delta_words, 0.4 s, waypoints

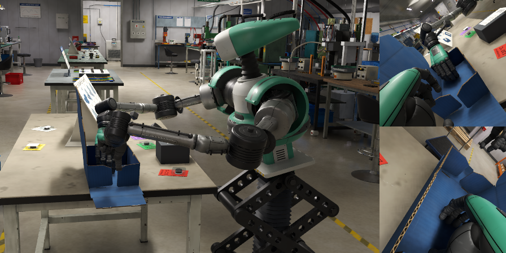R -262 477 1560, -4 100 -1, 24 0 -97, 52, tips 15 13 124, 21 80 125, 4 80 125, -13 81 121, -28 83 109. L -205 388 1325, -10 93 36, 27 37 -89, 33, tips 16 -14 110, 16 -82 115, 6 -43 74, -10 -40 66, -21 -39 60. Base. Camera 494, 1 20 98, 100 -3 0

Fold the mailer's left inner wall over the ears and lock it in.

R down 20 away 1 tipaway 1 close 1t503505500i501505501m501500500r499499500l500500500 L right 10 down 25 near 48 tipnear 2 close 9t500493497i500508494m500500498r500499498l500500498 B500500500
